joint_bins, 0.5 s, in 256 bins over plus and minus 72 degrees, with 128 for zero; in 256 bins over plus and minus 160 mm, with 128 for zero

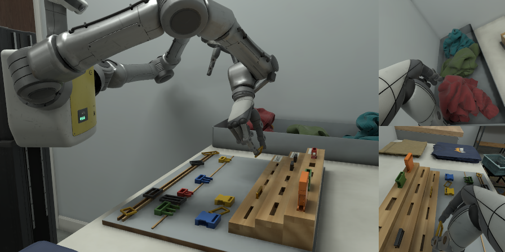R joints 112 33 -117 76 -75 93 11, 651 -151 105, 42 -16 -89, -61 -78 -15, 18, tips 14 25 134, 16 70 135, 7 49 68, -11 46 61. L joints 61 73 -22 124 75 -100 56, 591 326 293, 0 0 -100, -100 0 0, 104, tips 9 10 133, 25 -112 135, 6 -113 135, -11 -113 131. Torso joints 591. Base. Camera 490 -987 329, -3 98 -19, 100 3 0

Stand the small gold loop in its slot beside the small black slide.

126 112 116 128 105 124 139 8 127 128 127 128 128 128 128 128 128 128 128 128 128 128 128 128 128 128 128 255 128 128 128 128 128 128 128 128 128 128 128 128 128 128 128 128
